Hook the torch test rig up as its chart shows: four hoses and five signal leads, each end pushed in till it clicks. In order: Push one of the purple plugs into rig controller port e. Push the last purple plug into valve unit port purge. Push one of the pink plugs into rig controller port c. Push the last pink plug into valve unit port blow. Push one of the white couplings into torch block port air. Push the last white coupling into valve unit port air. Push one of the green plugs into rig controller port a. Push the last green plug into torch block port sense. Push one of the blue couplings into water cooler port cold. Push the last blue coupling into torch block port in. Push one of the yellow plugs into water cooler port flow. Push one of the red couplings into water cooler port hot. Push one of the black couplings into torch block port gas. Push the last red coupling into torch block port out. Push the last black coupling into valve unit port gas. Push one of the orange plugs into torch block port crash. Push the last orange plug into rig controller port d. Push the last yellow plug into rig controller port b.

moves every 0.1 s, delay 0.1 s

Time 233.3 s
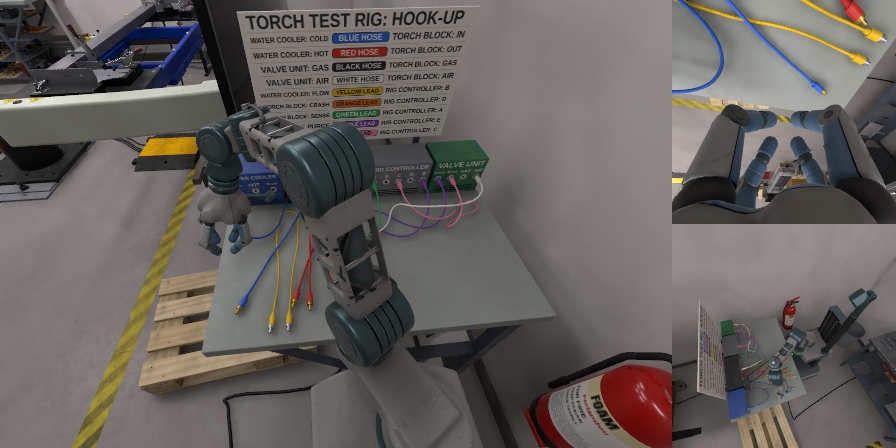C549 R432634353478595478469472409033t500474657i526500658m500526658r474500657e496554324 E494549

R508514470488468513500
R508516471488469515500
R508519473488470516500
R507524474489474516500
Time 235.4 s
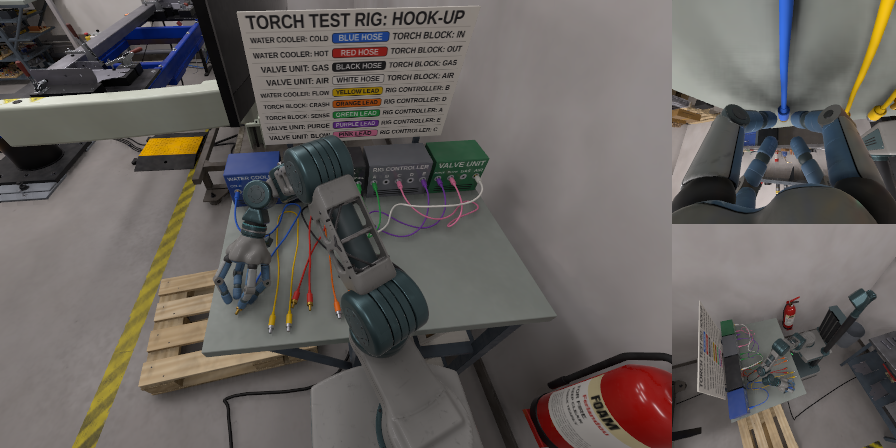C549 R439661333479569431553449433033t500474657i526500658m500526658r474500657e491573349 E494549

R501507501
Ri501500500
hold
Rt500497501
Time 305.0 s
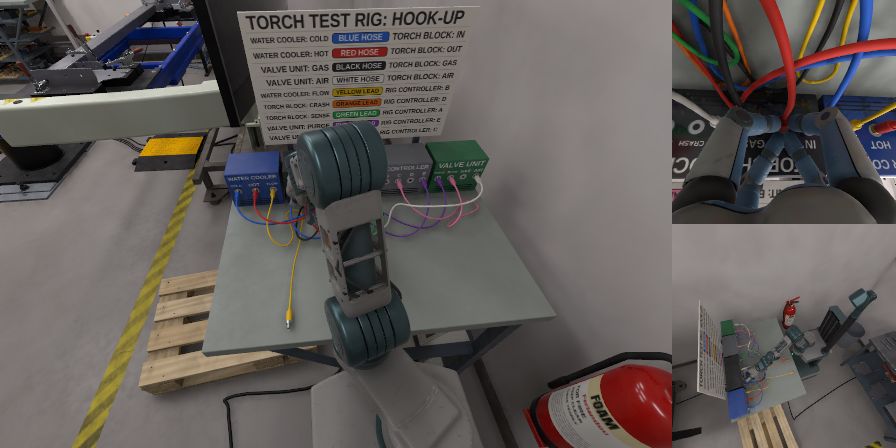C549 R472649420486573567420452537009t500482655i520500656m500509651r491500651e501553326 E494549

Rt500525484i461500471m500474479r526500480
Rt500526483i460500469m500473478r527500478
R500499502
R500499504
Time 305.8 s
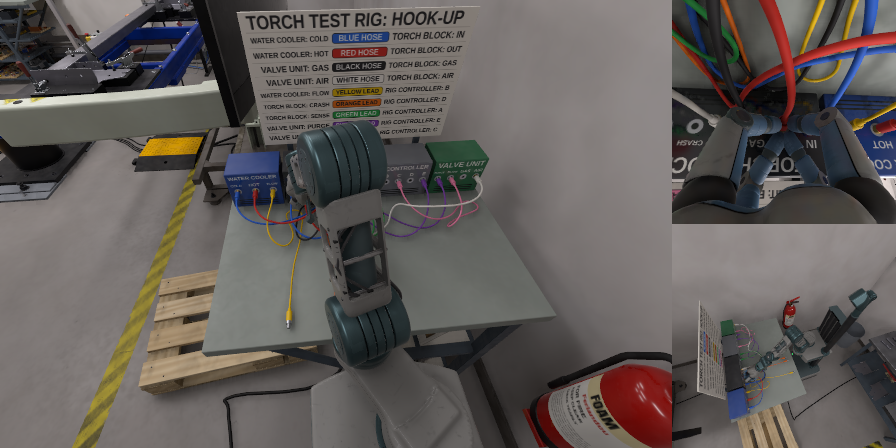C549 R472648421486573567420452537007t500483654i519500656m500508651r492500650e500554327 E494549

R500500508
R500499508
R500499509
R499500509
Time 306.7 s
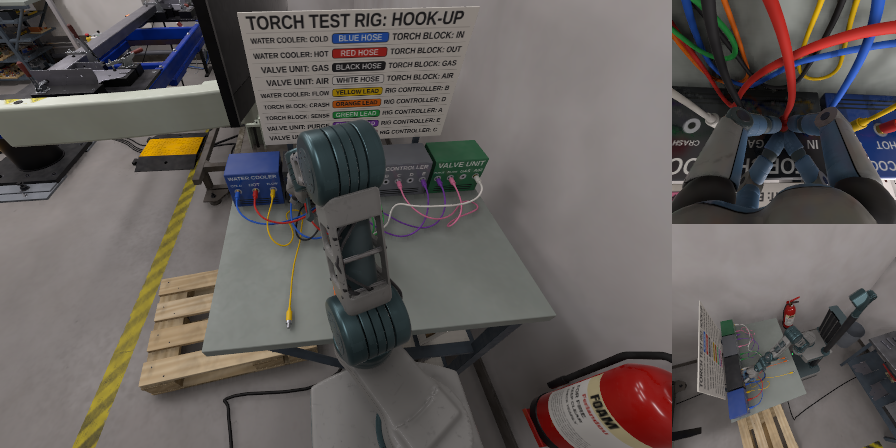C549 R472649423487574566420452537007t500483654i519500655m500508651r492500650e500554329 E494549

hold
R500499504t500523486i463500473m500476481r523500482
R500498500t500511494i479500487m500491494r509500494
R501498498t500496501i499500499m500510504r490500504
R501496496t500491503i507500502m500518507r483500507
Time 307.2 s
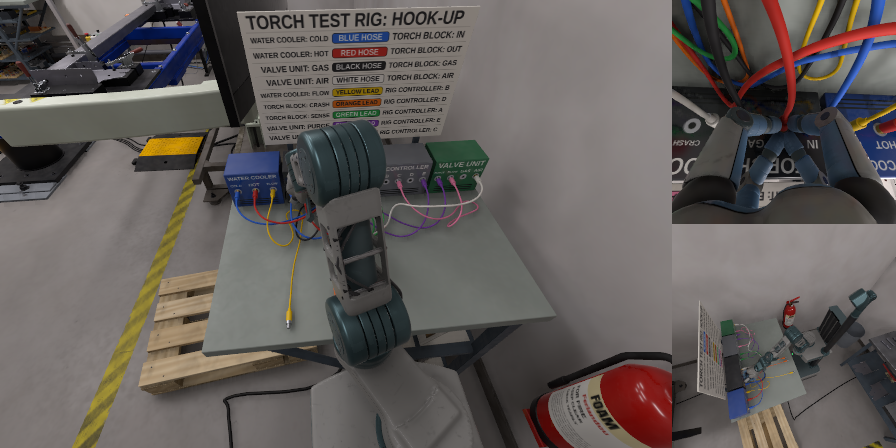C549 R472649422486573567420452537007t500483654i519500656m500509651r491500651e500554327 E494549

R503489492t500491503i507500502m500516506
R505481486499501500500t500492503i507500502
R511473476496505503500t500498501i503500501
R517471466491512506500
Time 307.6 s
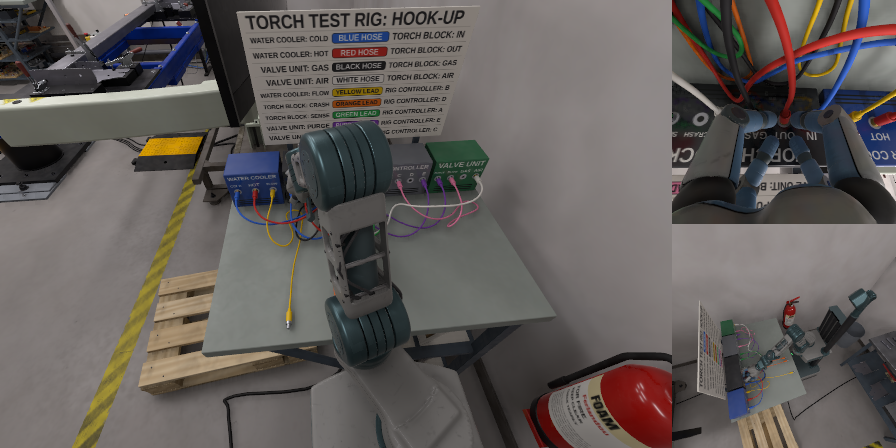C549 R473644419486573567421451537033t500473658i526500658m500525657r476500657e502552322 E494549

R520475463486521509500t500502499r499500500
R520483465483527510500
R521489468481531510500i499500500
R521491468482534509500
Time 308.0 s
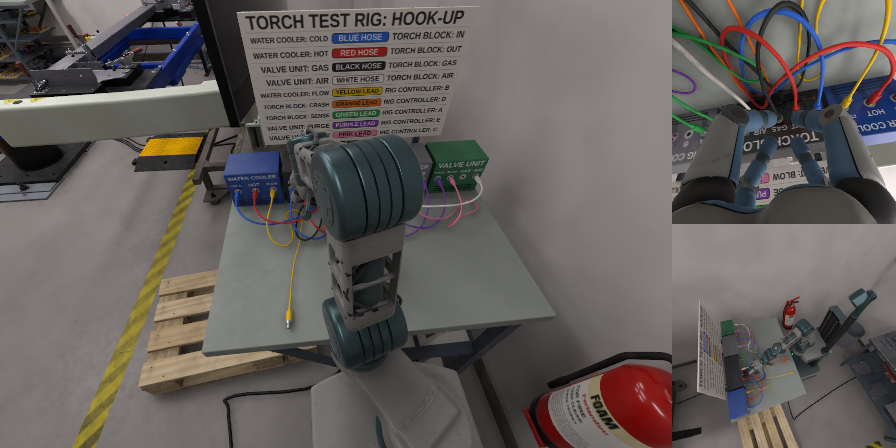C549 R482634405494583556440452564034t500474657i527500658m500526657r474500657e507548308 E494549

R522493468483535507500
R522496467484535505500
R522498467485536503500
R523500467486537501500
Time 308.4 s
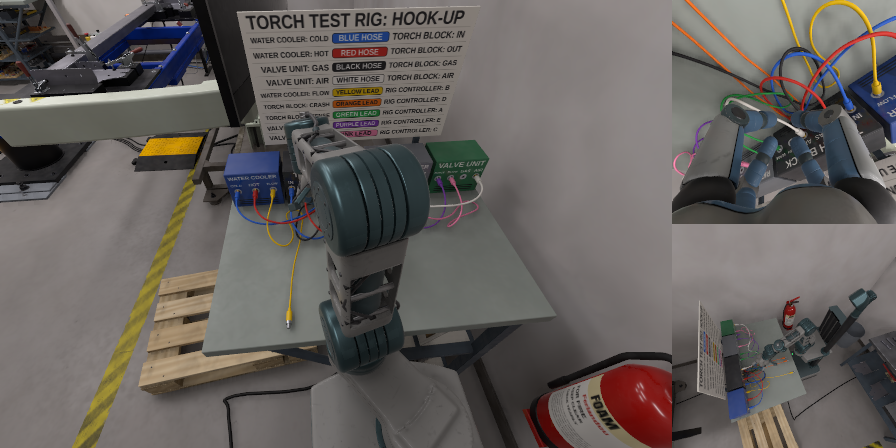C549 R491631390507594534485467593033t500474657i526500658m500526657r474500657e507547303 E494549

R522501468487537499500
R523503468487537497500
R523505468488537494500
R523506468490537492500
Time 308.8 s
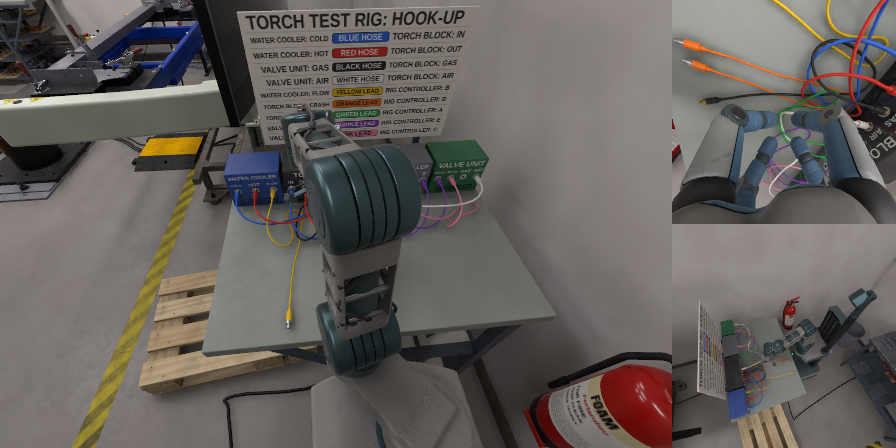C549 R502632376519598509535485592033t500474657i526500658m500526657r474500657e505547304 E494549

R522508468491537490500
R523509468491537488500
R523511469492536485500
R523513469493535483500
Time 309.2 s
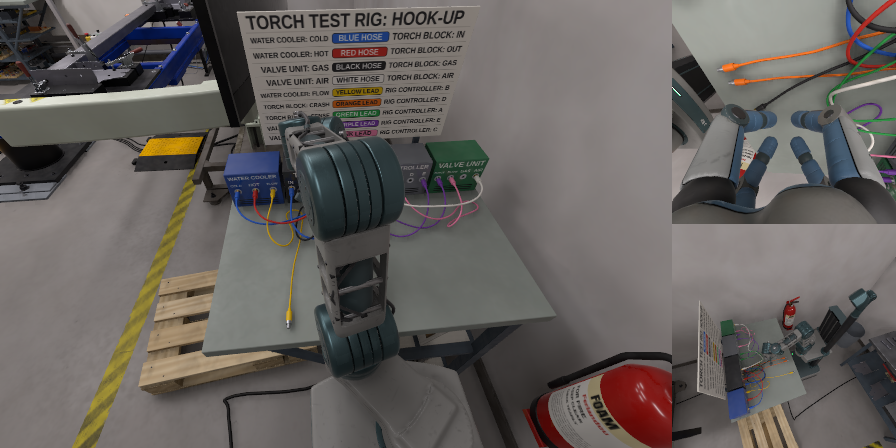C549 R512634362530594483576487563033t500474657i526500658m500526657r474500657e502549310 E494549

R522516470494534481500
R522519471494532480500
R521525472495528480500
R520529473497522483500
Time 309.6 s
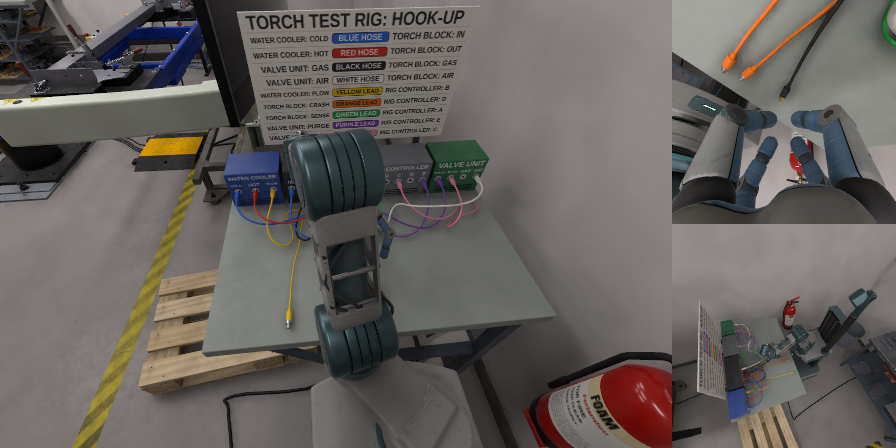C549 R522641349538583459592468522033t500474657i526500658m500526657r474500657e499552320 E494549

R514527481498513489500
R507523490
R502514496500501499500
hold
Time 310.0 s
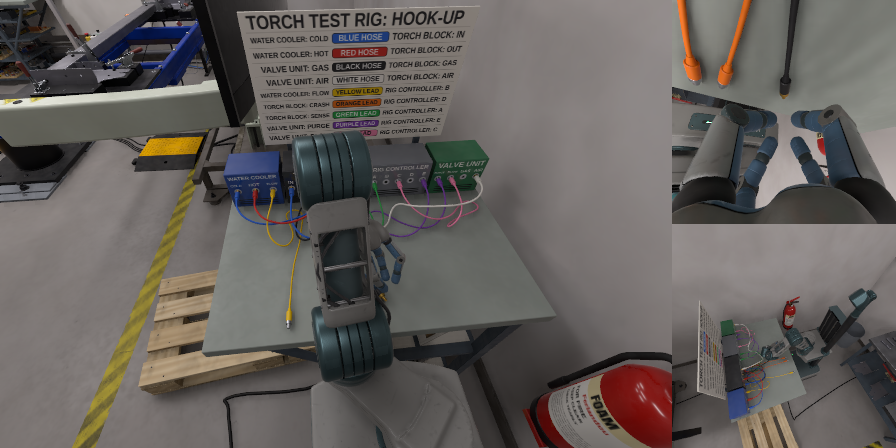C549 R528652341542574447588453504033t500474657i526500658m500526657r474500657e497557327 E494549

hold
hold
hold
hold
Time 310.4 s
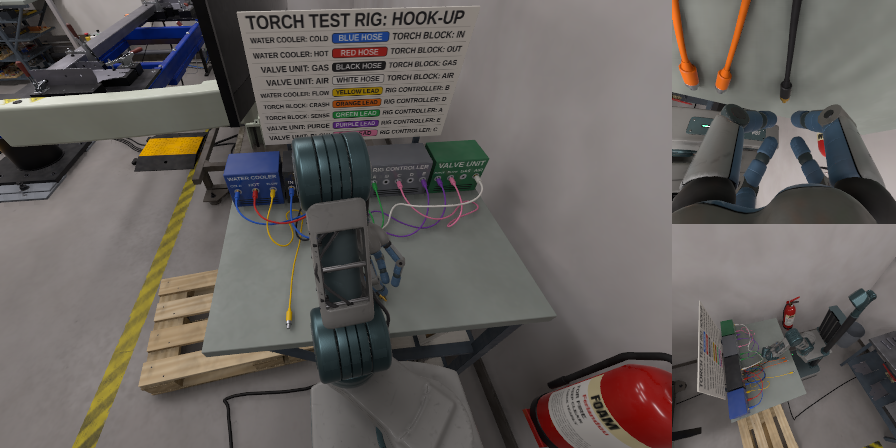C549 R528653340542574447588453503033t500474657i526500658m500526657r474500657e497557327 E494549

hold
R499505504499501499500e496508507
R498512507498503498500
R496517508496505498500
R497519507496505498500
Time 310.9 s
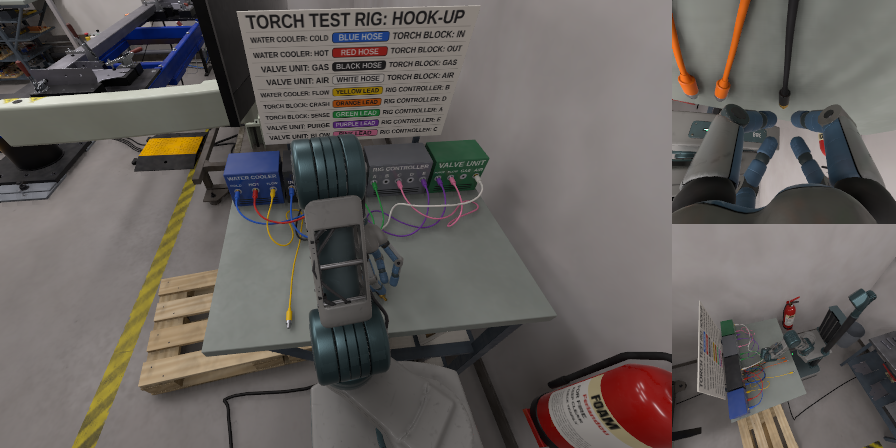C549 R528656342542572445587451502033t500474657i526500658m500526657r474500657e496560330 E494549

R498517505498503498500
R499514502
R500510501
R500507501
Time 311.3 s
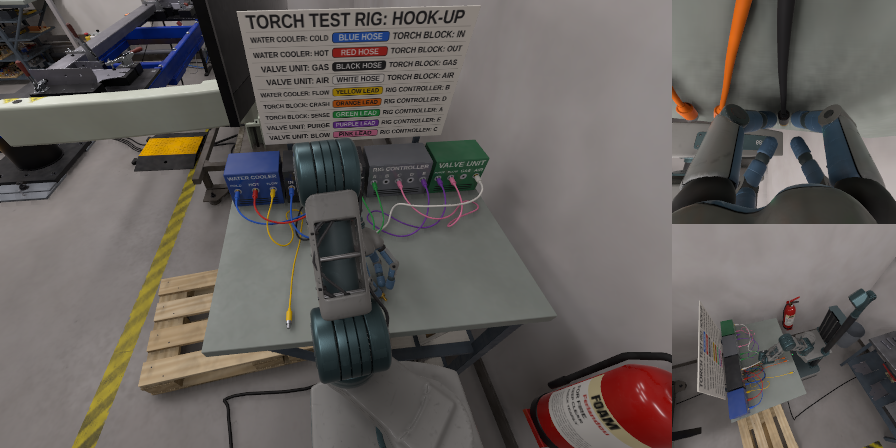C549 R527662344541569441586449500033t500474657i526500658m500526657r474500657e495566338 E494549

Ri501500500
Rt500498501
Ri504500501
Rt500497502
Rt500496502i505500501
hold
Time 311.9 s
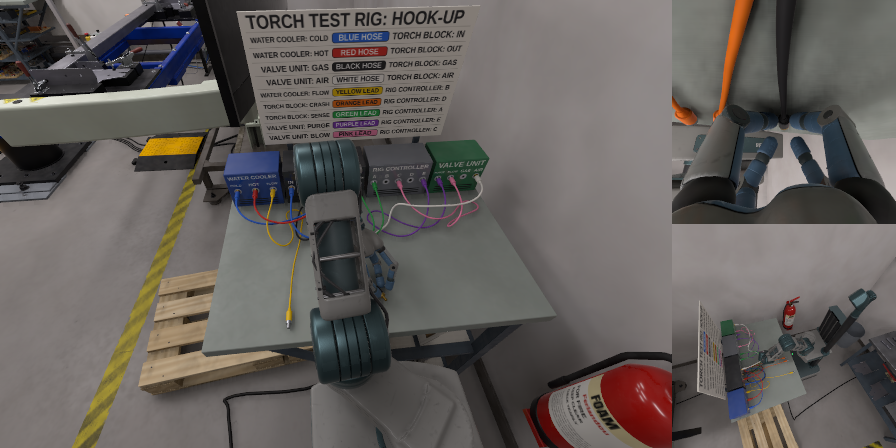C549 R526663344541570441586449499031t500476656i524500657m500526657r474500657e495567339 E494549

Rt500495502i505500502
Rt500509501i491500501m500489500r511500500
R501503500t500510501
Rt500505500i495500500m500494500r506500500
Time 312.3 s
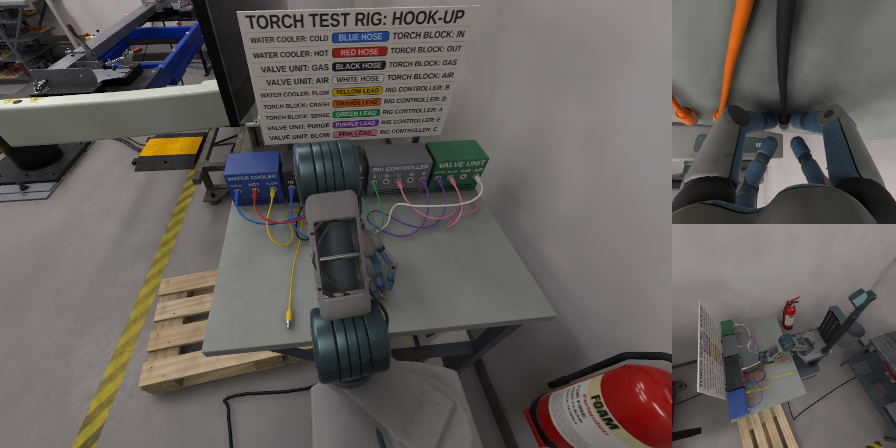C549 R526663344541570441586449499029t500477657i523500657m500524657r476500657e495567339 E494549

Rt500508493i485500490m500487491r513500491
R501503499t500519485i469500477m500473479r527500479
Rt500527480i459500467m500465470r535500470
Rt500524484i464500473m500475480r525500480
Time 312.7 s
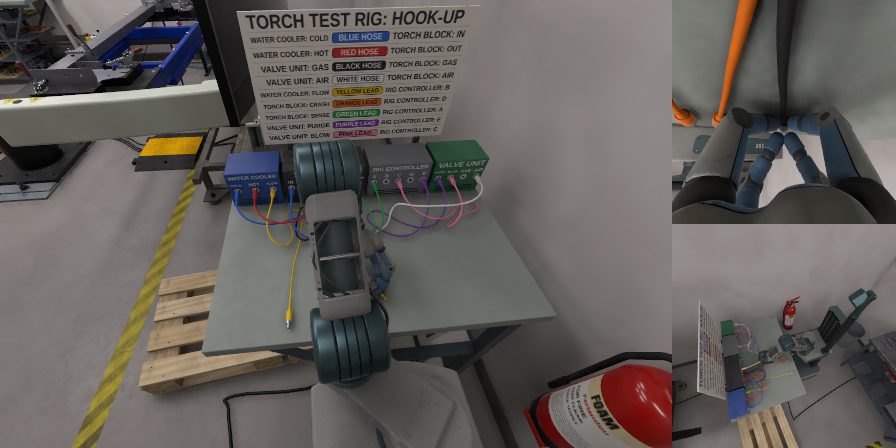C549 R527664344541570441586449499010t500481656i519500656m500510652r490500652e495567339 E494549

R500499500t500518490i471500481m500483488r517500488
R502491501500500501500t500513494i479500488m500490494r509500494
R506481504500498502500t500510496i484500491m500495497r505500497
R515472511501492507500t500510495
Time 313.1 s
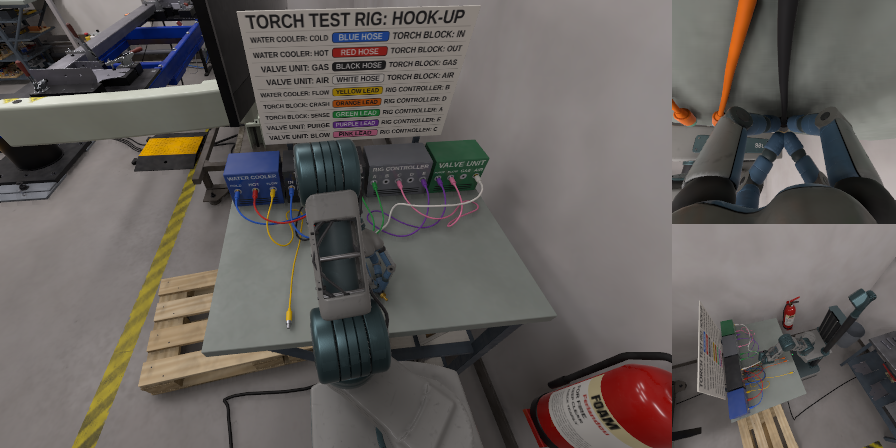C549 R527663344541570441586449500010t500481655i519500656m500509651r491500651e495566338 E494549

R524468518503485512500t500512494i481500489m500492495r508500495
R531470522504479517500t500515492i476500486m500487492r513500492
R534475524505474519500t500518489i472500482m500483488r517500488
R535480525505470518500t500521488i468500479m500480485r520500485
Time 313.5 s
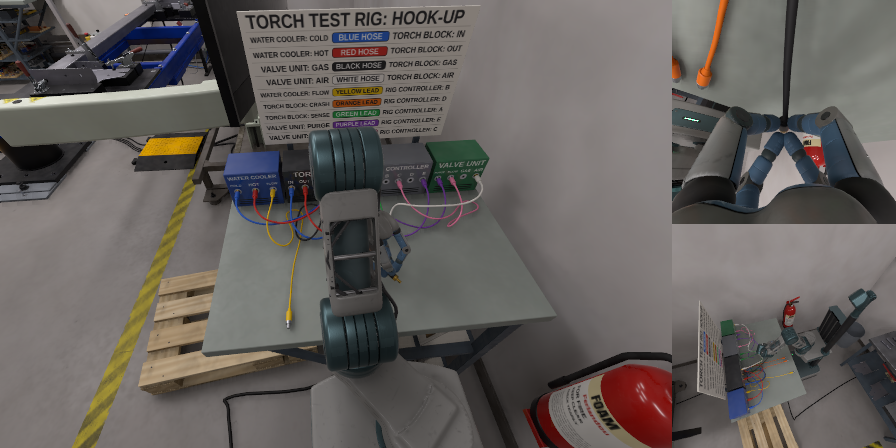C549 R536651351539579452592464516010t500481656i519500656m500510651r490500651e503557332 E494549

R535482526506469517500t500523486i465500475m500476482r523500482
R535485527507468515500t500525484i461500471m500474479r526500479
R537487527507468514500
R536488528508467512500m500474479
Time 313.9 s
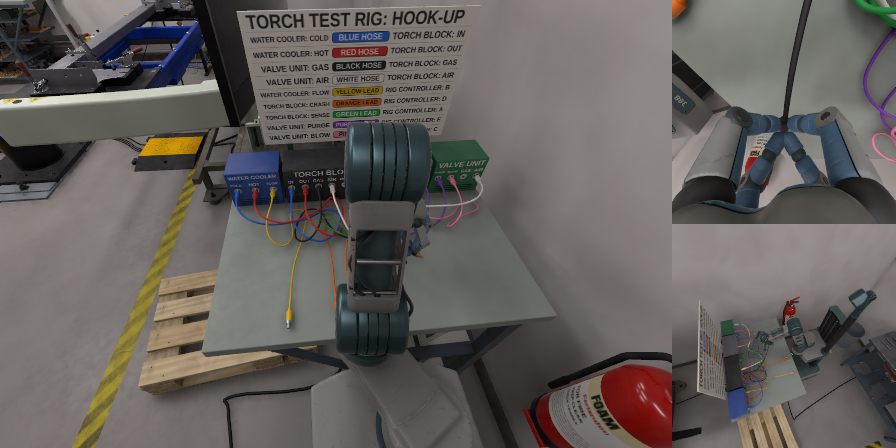C549 R550643363533591475583485554008t500481655i519500655m500509650r491500650e515550322 E494549

R536489529509466510500
R536491529510466507500
R536493530511466506500
R536495530511465504500
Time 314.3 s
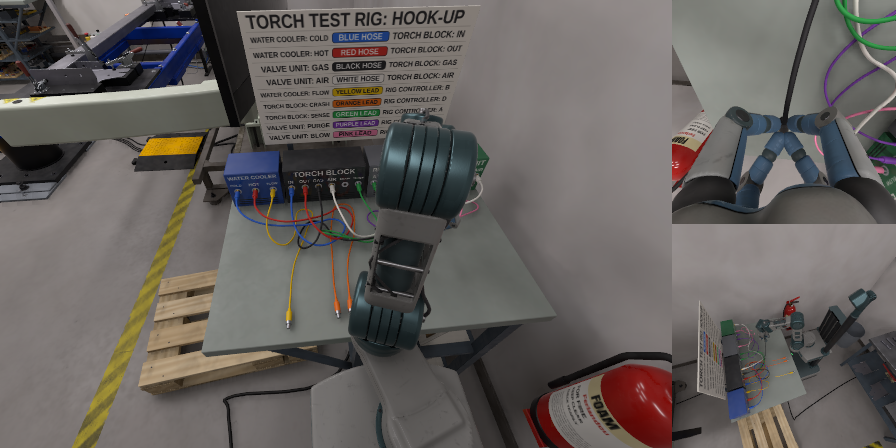C549 R565639377525597500549487586008t500482655i519500655m500509650r492500650e525548316 E494549

R536496530512465502500
R535497531513466500500
R533498530513469499500
R521499519509480499500
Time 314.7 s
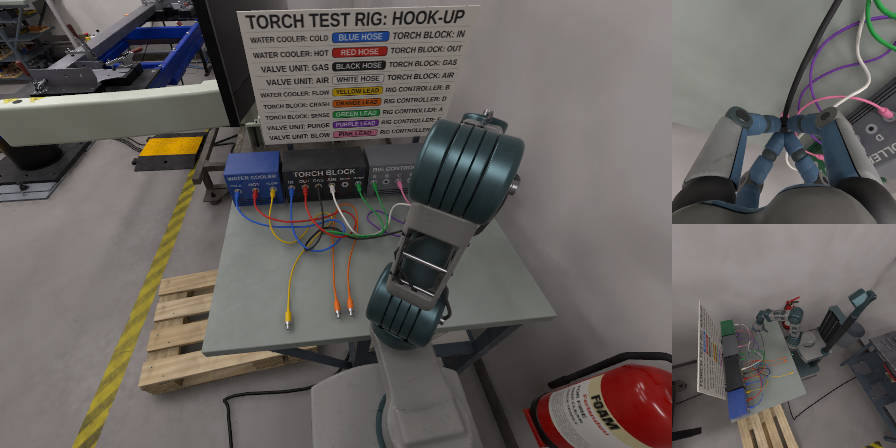C549 R579637391515595526503473596008t500482655i519500655m500509650r492500650e536547316 E494549

R507500507
R499500501t500523487i464500474m500477482r523500482
Rt500517490i471500480m500483488r517500488
Rt500512494i478500487m500490494r510500494
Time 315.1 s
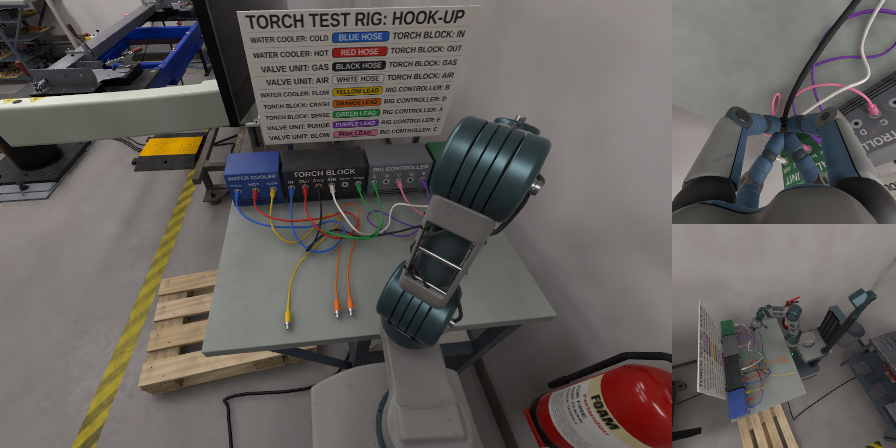C549 R584637396510593536486466593008t500482655i519500655m500509650r492500650e542548317 E494549

Rt500509496i483500490m500495497r505500497
hold
hold
R500501501
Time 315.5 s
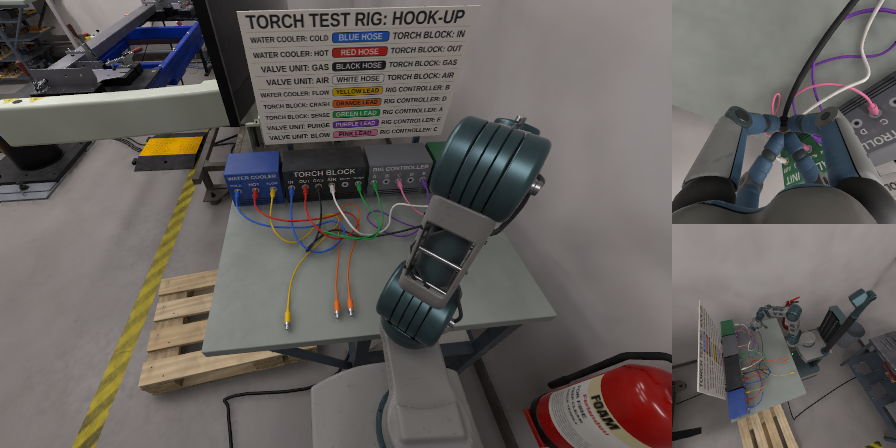C549 R584637396510593536486466593011t500480656i519500655m500510651r490500651e541548317 E494549

hold
hold
hold
hold
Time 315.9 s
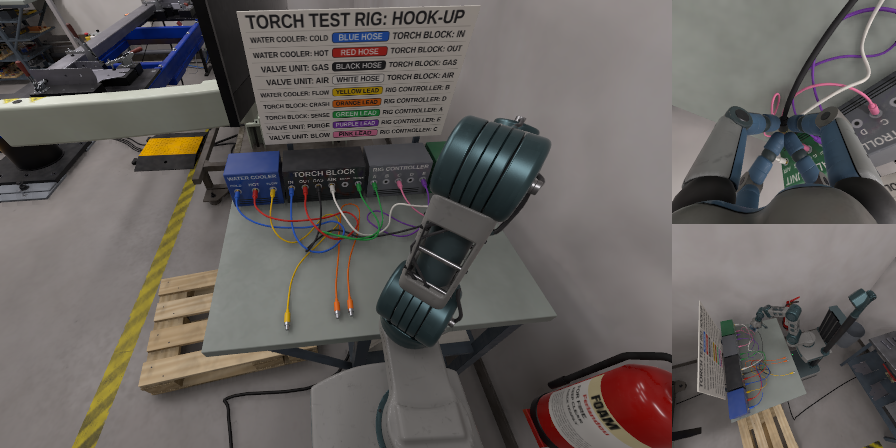C549 R584637396510593536486466593011t500480656i519500655m500510651r490500651e541548318 E494549

hold
hold
hold
hold
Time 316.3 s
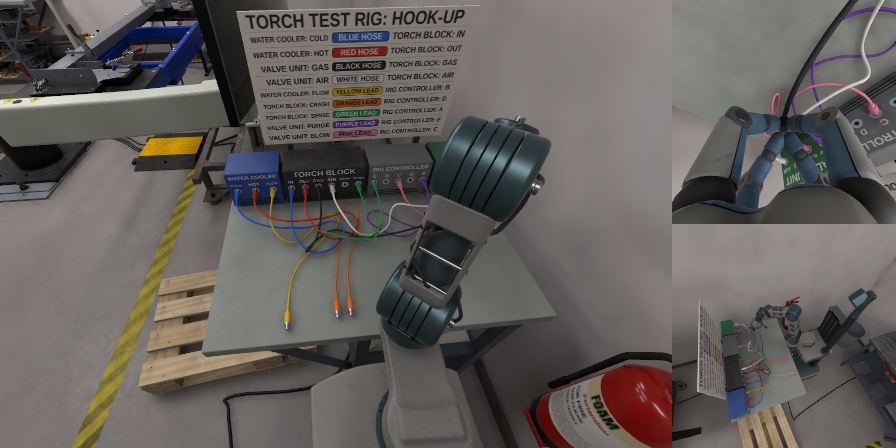C549 R584637396510593536486466593011t500480656i519500655m500510651r490500651e541548318 E494549

hold
R506500506501497500500
R513500514503493499500
R520500520506486498500i483499490
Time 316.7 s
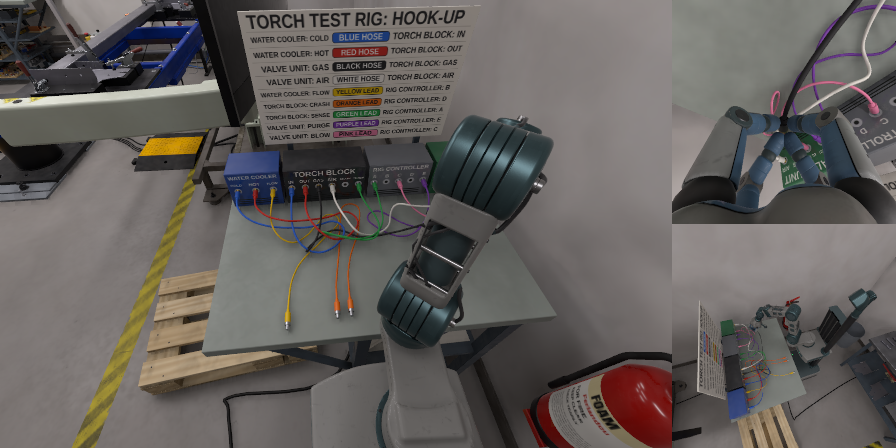C549 R586637398509592537483465592011t500480656i519500655m500510651r490500651e543548318 E494549

R524501523509481496500i483499491
R525502525511478495500t500514493i478499487m500489493r511500493
R524503526511478494500t500517491i474499484m500485490r515500490
R523504527512479493500t500519489i470499480m500481487r519500487
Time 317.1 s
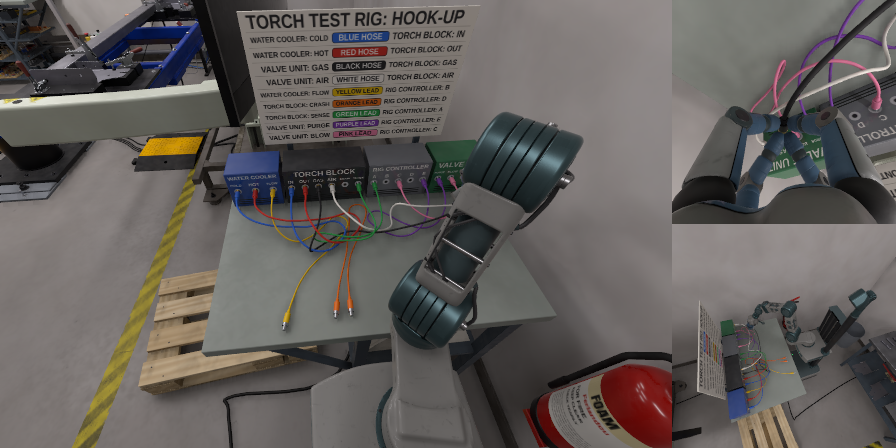C549 R595638409502587550457456579011t500480656i519500655m500510651r490500651e554550323 E494549

R522506527513479492500t500522487i467499476m500478483r522500483
R520508528513479491500t500524485i464499472m500475480r525500480
R518511529513481491500t500525484i462499470m500474478r526500478
R514515530510486493500i463499471m500474479r526500479
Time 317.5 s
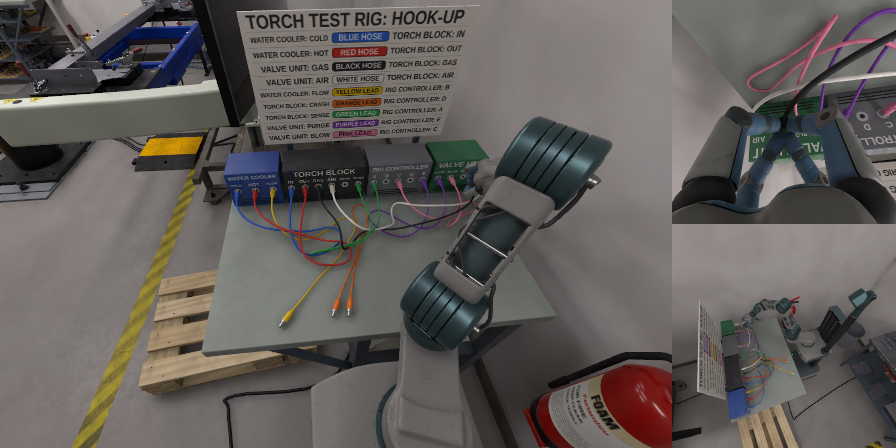C549 R603640421495577564431451554009t500481655i518500655m500509650r492500650e568555330 E494549

R511517529507491496500t500525485i463499471
R506517525504496498500i463499471
R503514518i463499471
R499507510i463499471
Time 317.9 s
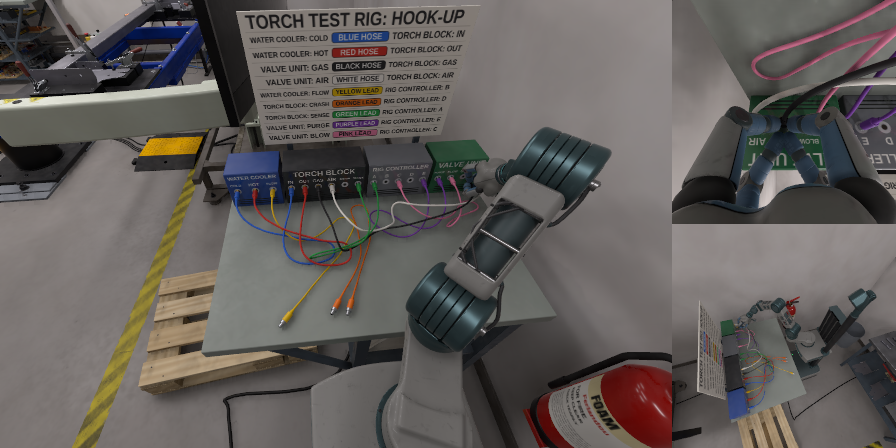C549 R606647432491572569424451541009t500481655i518500655m500509650r492500650e579563338 E494549

R499502503t500523487i465498474m500477482r523500482
Rt500518490i472498481m500483488r517500488
Rt500512494i479498488m500490494r509500494
Rt500509496i484498491m500495497r505500497
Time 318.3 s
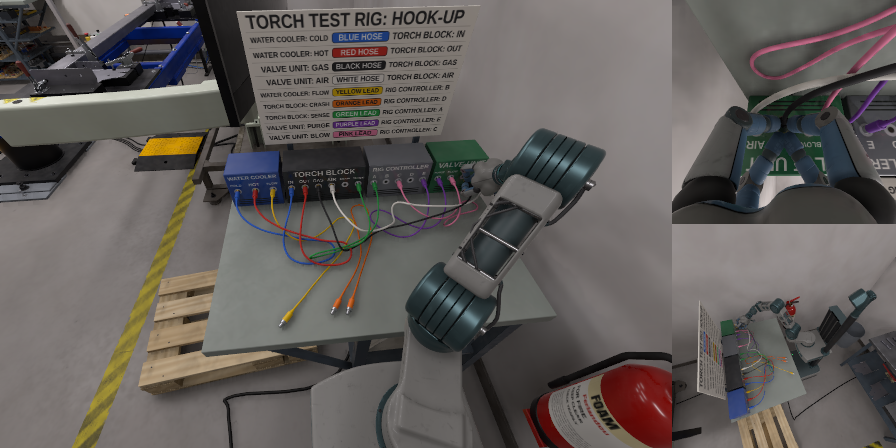C549 R606648434491572569424450541009t500481655i518500655m500509650r491500650e579564340 E494549

Ri484498491
Ri484498491
Rt500511495i484498491
Ri484498491
Ri484497491
Ri483497491
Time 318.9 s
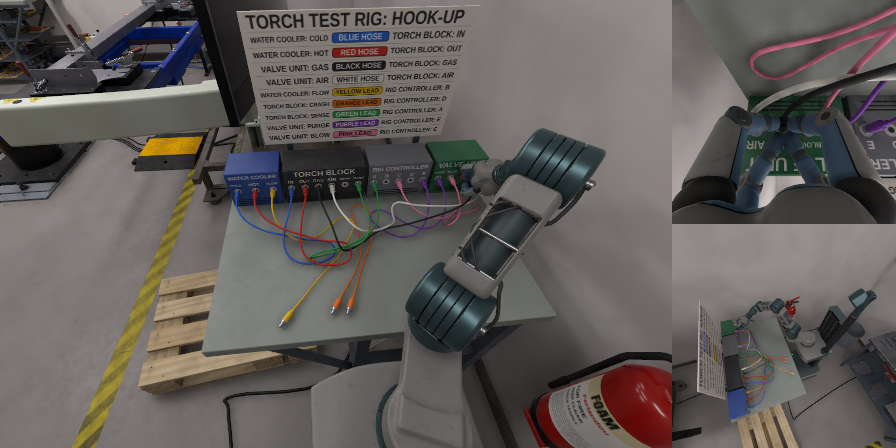C549 R606648434491572569424450541012t500480656i519500655m500510651r490500651e579564340 E494549

R501500501500498500500i483497491
R501500502499495500500i484497491
R500501504499495500500i483497491
R500500505i483497491
R499500505i483497491
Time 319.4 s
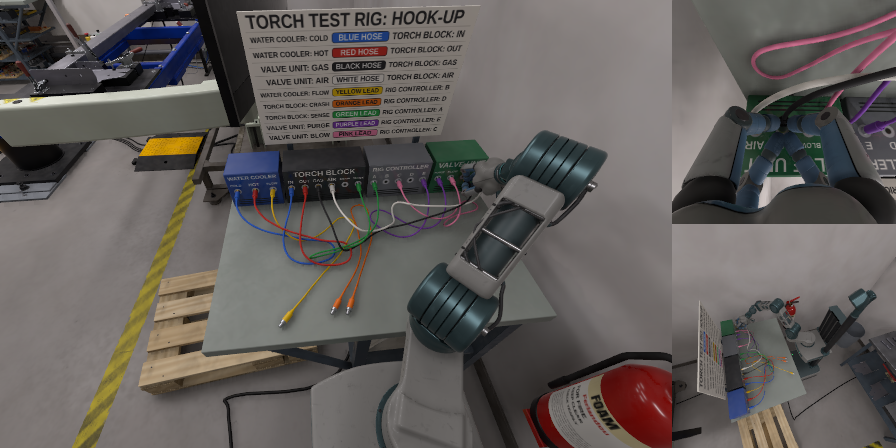C549 R606649435488572568422451538012t500480656i519500655m500510651r490500651e581566341 E494549

R500500503i483497491
R500500503t499511495i483497491
R500499504t499512494i481497489m500491495r509500495
Rt499516492i477497486m500487492r513500492
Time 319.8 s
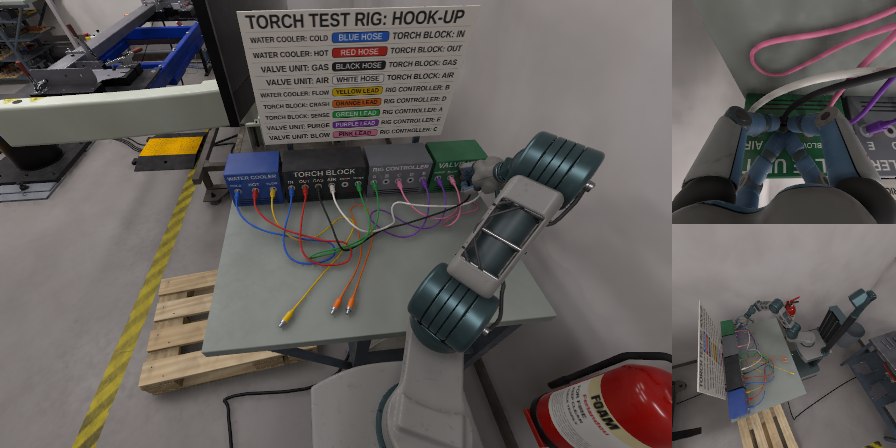C549 R606649436488572568422451538012t500480656i519500655m500510651r490500651e582566342 E494549

Rt499518491i473497483m500483489r517500489
Rt499521488i469497479m500480485r520500486
Rt499524486i466497475m500476482r523500482
Rt499526484i463497471m500473478r526500479
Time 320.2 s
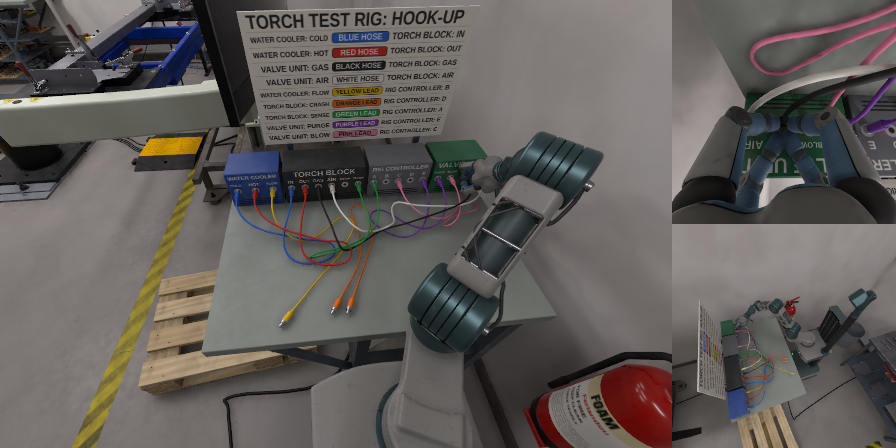C549 R606649437488572568422451538010t500480655i518500655m500509651r491500650e582567342 E494549

Rt499526484i463497471
R499500503t499525484i463497471
R499500505i463497472m500474479
R499499506t499525485i463497472
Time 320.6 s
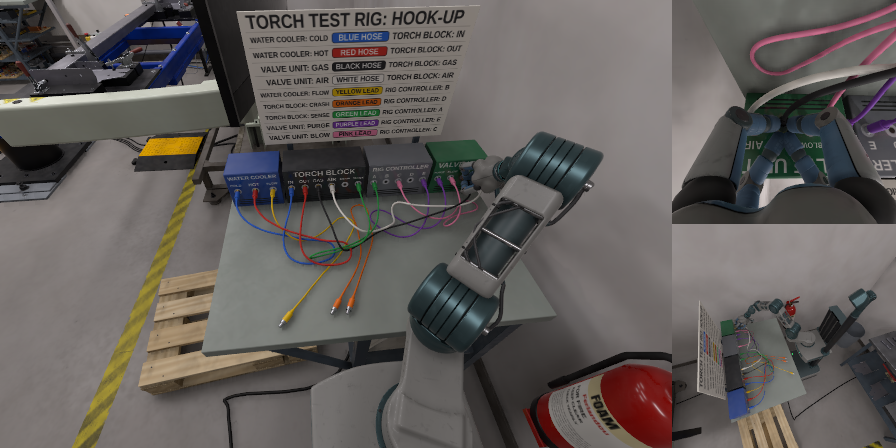C549 R606649437488572568422451538009t500481655i518500655m500509650r492500650e582567342 E494549

R499500506t499525485i463497472
R499499505t499525485i463497472
R499500506t499525485i463497472
R499500507t499525485i463497472
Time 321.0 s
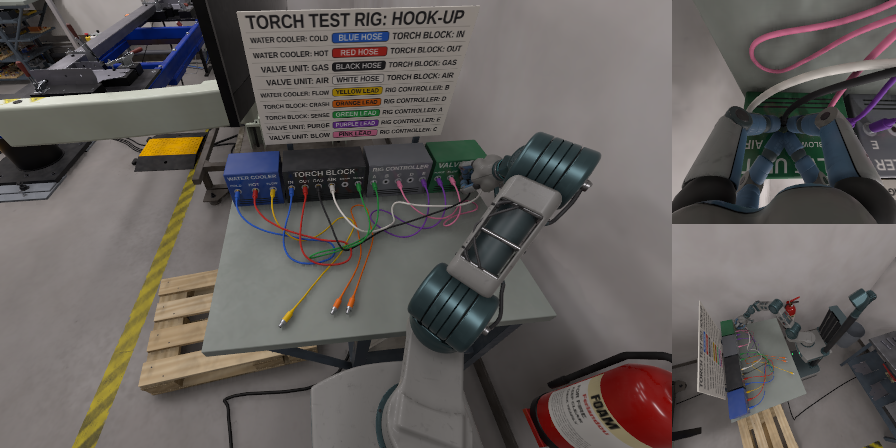C549 R606649438488573568422451538009t500481655i518500655m500509650r492500650e582567343 E494549

R498500508t499525485i463497472
R498500509t499525485i463496472
R498500509t499525485i463496472
R498500509t499525485i463496472
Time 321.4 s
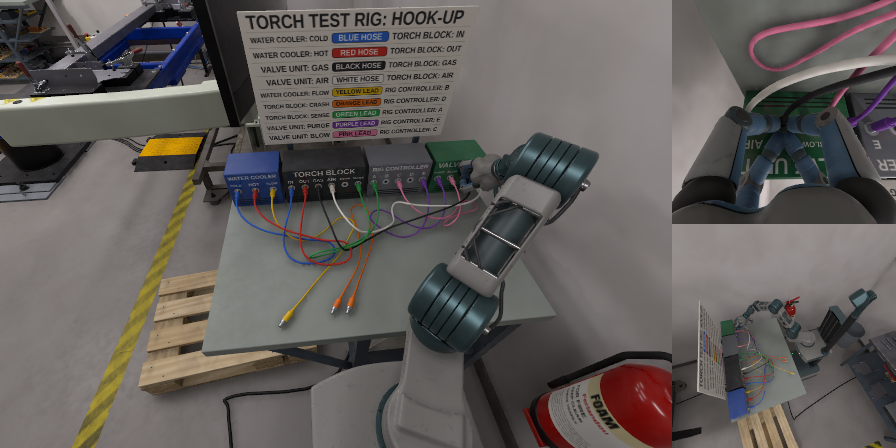C549 R606649439488573567422451538009t500481655i518500655m500509650r492500650e582568344 E494549

R498499508t499525485i463496472
Rt499525485i463496472
Rt499525485i463496472
Rt499525485i463496472
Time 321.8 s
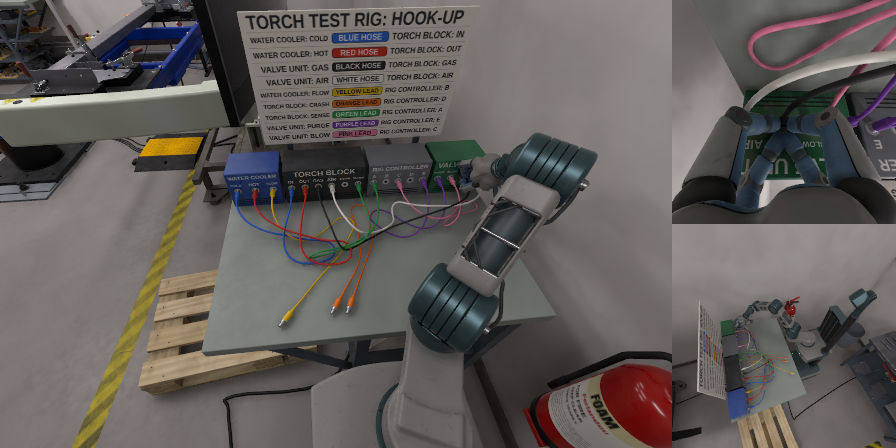C549 R606649440488573567422451539009t500481655i518500655m500509650r492500650e582568344 E494549

Rt499525485i463496472
Rt499525485i463496472
Rt499520488i469497479m500479484r521500484
R499500504t500508496i487498493m500491494r509500494
R499500500t500499500i501500500m500501500r499500500
R500499498t500498500i502500500m500502500r498500500
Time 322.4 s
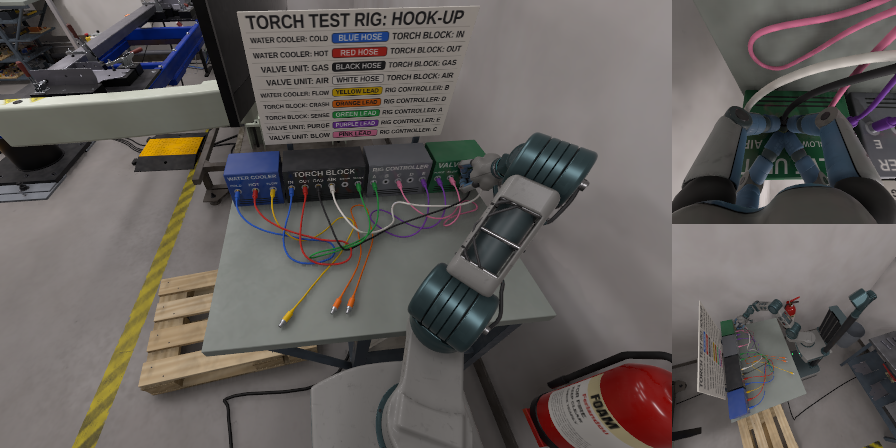C549 R606649440488573567422451539010t500480655i518500655m500509651r491500650e582568344 E494549

R500498496
R498492492
R496484488
R487477480499498499500m500503501r497500501
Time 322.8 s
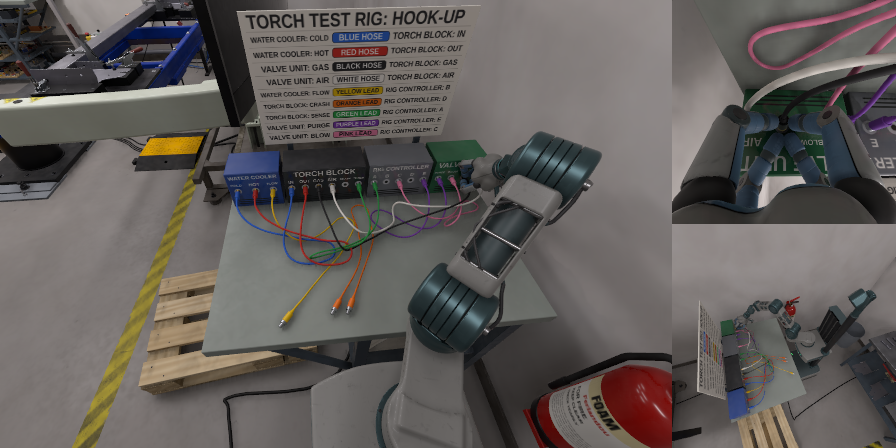C549 R606647437488572568422451538016t500478655i521500655m500512651r488500651e581566342 E494549

R477475470498496497500t500498501i503500501m500508503r492500503e472475478
R468476462494488493500t500497502i504500502m500510505r489500505
R459479458490480488500t500497502i505500502m500510505r490500505
R458485457487474486500t500498501m500507503r493500503
